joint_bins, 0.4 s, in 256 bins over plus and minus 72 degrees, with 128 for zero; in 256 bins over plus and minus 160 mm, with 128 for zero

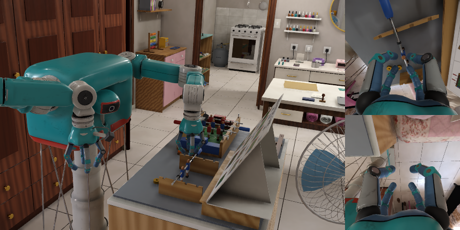R joints 63 106 -54 142 -74 81 9, 272 -365 183, 1 0 -100, -71 -70 -1, 44, tips 0 -29 123, 29 0 123, 0 29 123, -29 0 123. L joints 88 19 -71 75 -93 92 101, 468 -6 125, 0 1 -100, 88 48 0, 30, tips 0 22 123, 22 0 123, 0 -22 123, -22 0 123. Torso joints 489. Base. Camera 852 -1131 675, -36 87 -33, 92 39 4

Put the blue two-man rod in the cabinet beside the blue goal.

128 128 128 128 128 128 128 90 128 128 128 128 128 128 128 128 128 128 128 128 127 124 126 125 125 126 156 61 128 128 128 128 128 128 128 128 128 128 128 128 128 128 128 128
